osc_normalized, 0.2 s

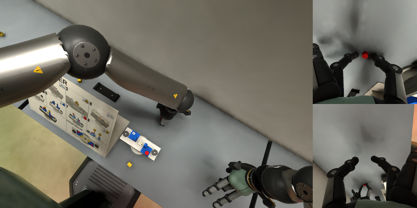R 402 -418 1003, -1 0 -100, -96 27 1, 30, tips 0 -25 145, 23 103 129, 0 23 147, -23 103 129. L 520 -106 869, -1 9 -100, -95 -30 -2, 28, tips 0 24 145, 23 -103 129, 0 -22 146, -23 -101 131. Base. Camera 274 -121 1582, 37 10 -93, 51 -85 11

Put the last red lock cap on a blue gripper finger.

[0.000, 0.000, 0.000, 0.000, 0.000, 0.000, 0.53, 0.000, 0.000, 0.000, 0.000, 0.000, 0.000, 0.000, 0.000, 0.000, 0.000, 0.000, 0.000, -0.005, -0.001, -0.006, 0.000, 0.000, 0.000, 0.70, 0.000, -0.027, 0.002, 0.000, 0.000, 0.000, 0.000, 0.028, 0.000, 0.000, 0.000, 0.000, 0.000, 0.000, 0.000]
